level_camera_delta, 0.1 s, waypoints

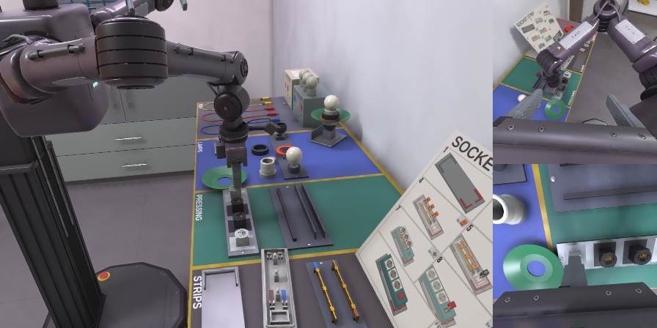R -45 478 775, 0 100 0, 10 0 -99, 0. L -208 76 915, 27 64 -72, -93 0 -36, 110. Base. Camera 1347, -2 48 88, 100 5 0

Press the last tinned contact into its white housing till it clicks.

R500503500 L500501500 B500500500
